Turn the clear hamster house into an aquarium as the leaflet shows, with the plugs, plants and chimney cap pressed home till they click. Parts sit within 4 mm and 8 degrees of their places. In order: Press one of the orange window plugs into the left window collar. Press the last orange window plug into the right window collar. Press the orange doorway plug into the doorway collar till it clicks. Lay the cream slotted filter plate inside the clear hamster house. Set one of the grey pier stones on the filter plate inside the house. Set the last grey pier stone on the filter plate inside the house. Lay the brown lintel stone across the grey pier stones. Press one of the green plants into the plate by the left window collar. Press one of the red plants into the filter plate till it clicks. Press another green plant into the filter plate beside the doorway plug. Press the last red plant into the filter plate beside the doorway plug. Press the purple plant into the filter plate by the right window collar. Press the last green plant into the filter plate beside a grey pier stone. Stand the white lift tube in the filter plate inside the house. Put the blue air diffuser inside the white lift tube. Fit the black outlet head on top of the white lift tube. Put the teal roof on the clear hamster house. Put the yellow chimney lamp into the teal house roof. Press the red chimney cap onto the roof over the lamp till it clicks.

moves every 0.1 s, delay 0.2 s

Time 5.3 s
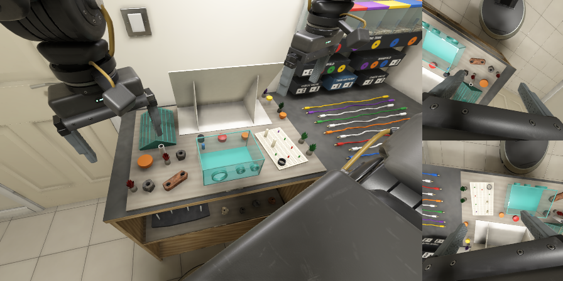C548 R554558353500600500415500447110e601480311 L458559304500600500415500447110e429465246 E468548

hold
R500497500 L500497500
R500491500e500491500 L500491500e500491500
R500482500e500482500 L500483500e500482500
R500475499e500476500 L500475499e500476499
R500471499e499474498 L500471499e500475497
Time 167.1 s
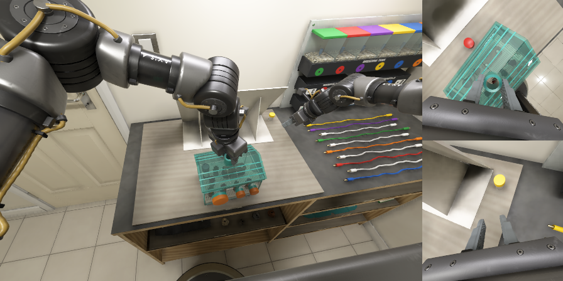C548 R583637406468587538577500563030e614548323 L512611333516598513563500422034e445519315 E491549

R481499539
R487499524
hold
R497499503
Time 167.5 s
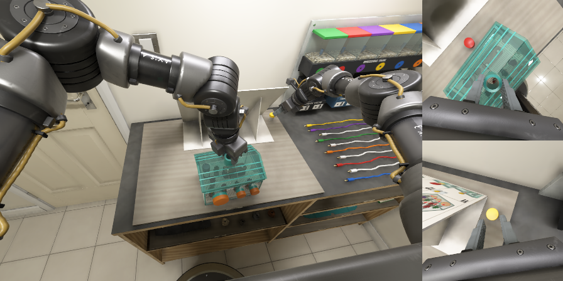C548 R577637422468587538577500564030e593555333 L513611333516598513563500422034e446519315 E491549

hold
hold
R498505500500500500514 L503501497502500502500
R497510501 L505503495504500504500
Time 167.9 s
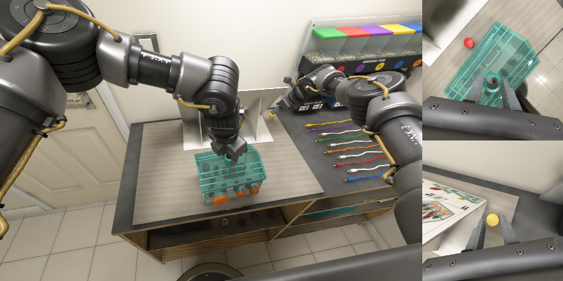C548 R576637423468587539577500564030e591556334 L512611333516598513563500422034e445519315 E491549

R498515501 L505505495504500503500e517496496
R499516501 L502505498e507500499
R499511500 L497504501e499501501
L493502504
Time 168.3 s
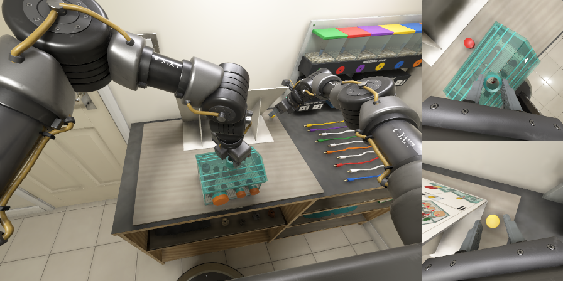C548 R575643424468587539577500564044e587561334 L514614332513598518563506422034e450518314 E491549

R499500500 L494500503
L497499501
L499501500499500499500
L499503501498500498500
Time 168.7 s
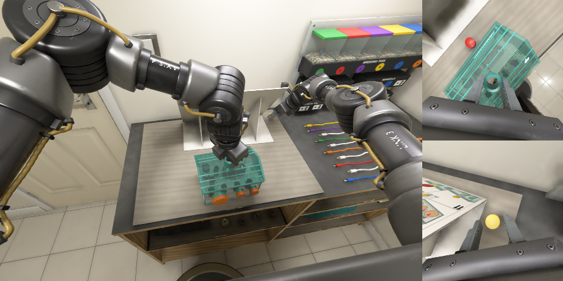C548 R575644424468587539577500564044e587562334 L513614333513598517563505422034e449519314 E491549

L499506501497500498500
L499506500498500498500
L500504500
hold
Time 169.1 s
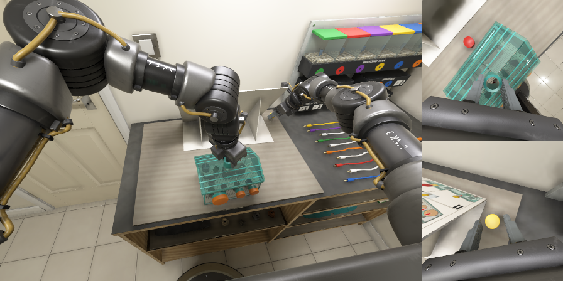C548 R575644424468587539577500564044e587562334 L512616333516598514563500422034e447521315 E491549

hold
hold
R500500500500500500460 L500501500500499500510
R500500500500500500460 L500501500500500500508
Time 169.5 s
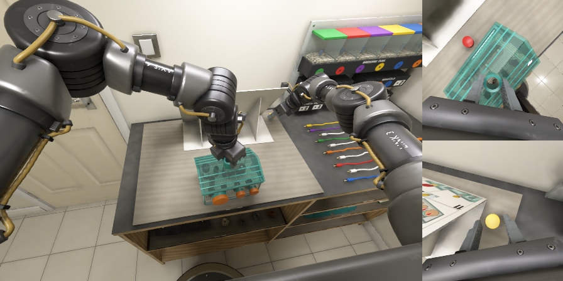C548 R575644424468587539577500564044e587562334 L512616333516598514563500422034e446521316 E491549

R500500500500500500461
hold
R500498499 L500497499
R504489495 L497486498
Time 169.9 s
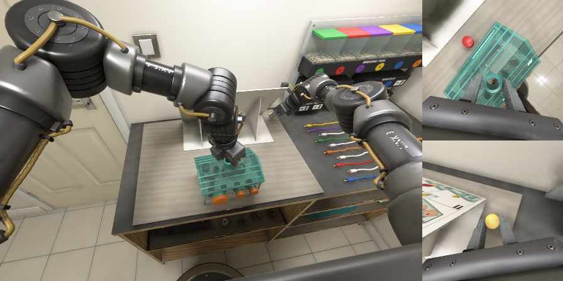C548 R575644424468587539577500564027e587562334 L512617333516598514563500422042e446522316 E491549

R509477488500499500500 L491475497500499501500
R511468475500496500500 L474474492499497502500
R509464462499492499500 L456483485497496502500
R507466451498489498500 L443494481496495502500
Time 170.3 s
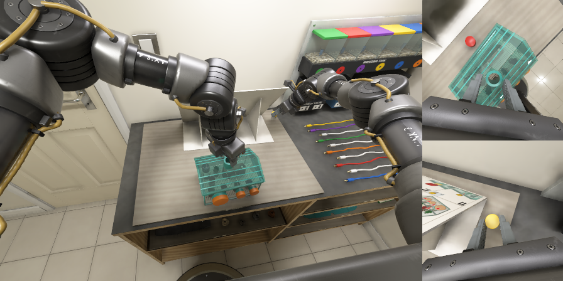C548 R578637419468587538576499565027e598553331 L508609332515598513564501423042e442516314 E491549

R503470444498487498500 L438503481496495503500
R501475440498487499500 L438507481496494503500e453497495
R501477439498487499500 L439508481496494504500e453498493
R499478438498486499500 L439507481496494504500e453499491
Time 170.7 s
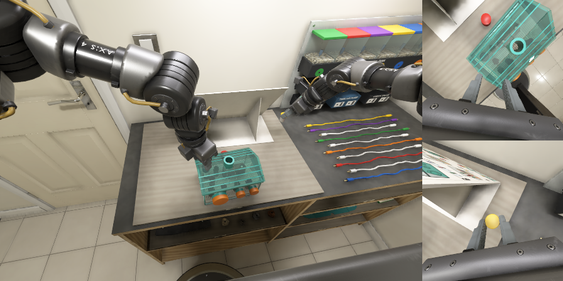C548 R580623395464588531563498577027e619539319 L482609324511599509570499429042e423513313 E491549

R493478439498485500500 L439508480496494504500e452501489
R485479440498485500500 L438508480496494504500e453501486
R478478442498484500500 L438508481496495504500e453503484
R471477444499484500500 L441506482496495503500e454503481
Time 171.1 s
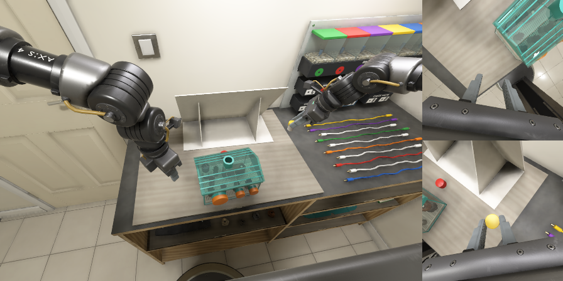C548 R576614372460589522547499588027e632533305 L457612316505600505576499435042e403513309 E491549

R464477448499483500500 L445506483497495503500e457504480
R457478454499483500500 L455505486497496503500e466503482
R452478460498484501500 L467504490498497503500
R447479467498485501500 L483502495
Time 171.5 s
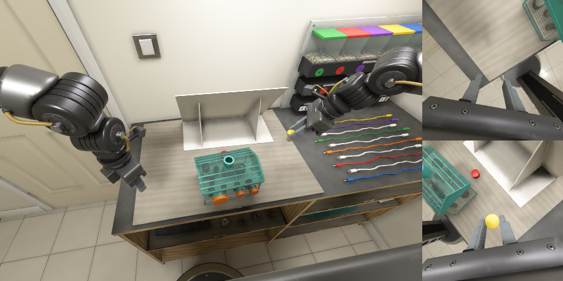C548 R562605352456589513526499597027e636528300 L437615310501600501580500440042e385515302 E491549

R445480474499486501500 L494501498
R443480478500486502500
R441480480500486502500
R440481481500486502500
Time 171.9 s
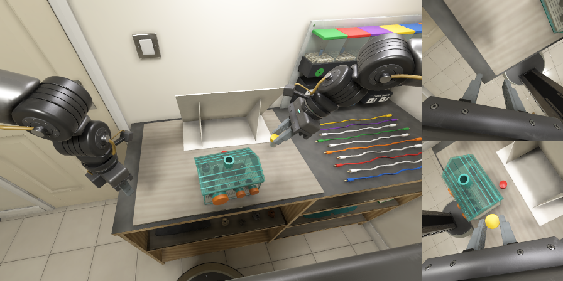C548 R540597341453588503507500600027e627522308 L434615309500600500580500440042e382515300 E491549

R441485481500487502500
R447500482500489503500e461495526
R456516485500491503500e466503524
R474525492500494502500e477513519
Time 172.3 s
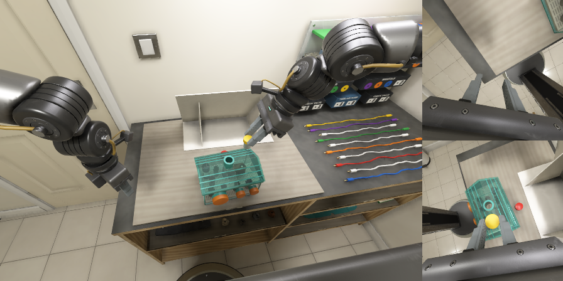C548 R520593335452587496491500600027e612517319 L434615309500600500580500440042e383515300 E491549

R489525497e489516512
R499516500
R501507500
R501501500500500500500
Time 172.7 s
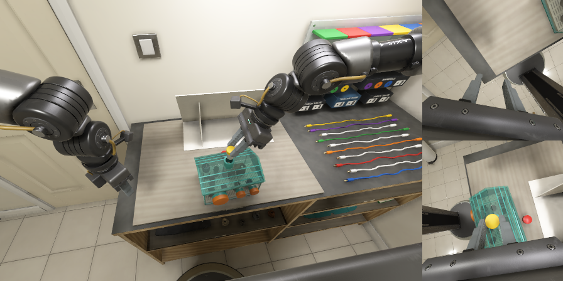C548 R512602333450587493486500599027e605522325 L434615309500600500580500440042e382515299 E491549

R500500499
hold
R499501500
R498502501
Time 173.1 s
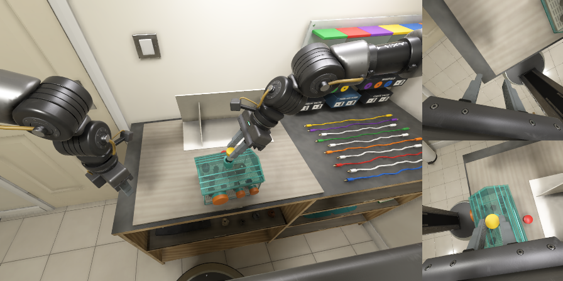C548 R512602333451587493486500599027e605522325 L434615309500600500580500440042e382515300 E491549

R498505502
R499509501
R500513500
R500517500
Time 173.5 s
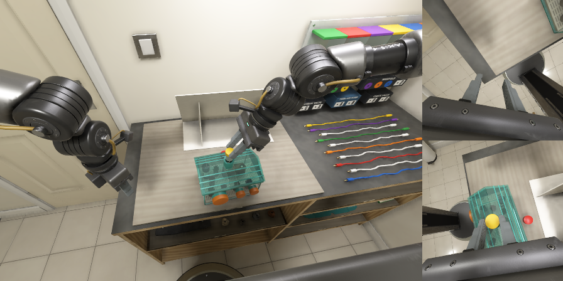C548 R512605333451587493486500599027e604524326 L434615309500600500580500440042e382515300 E491549

R500517500
R500515500
R500510500
hold
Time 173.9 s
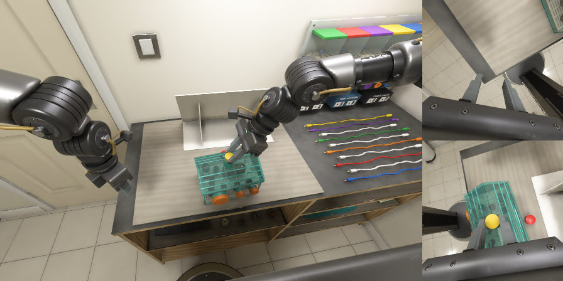C548 R512611333451587493486500599027e603528327 L434615309500600500580500440042e382515300 E491549

hold
hold
R500500499500500500510
R500500500500500500506
R500500500
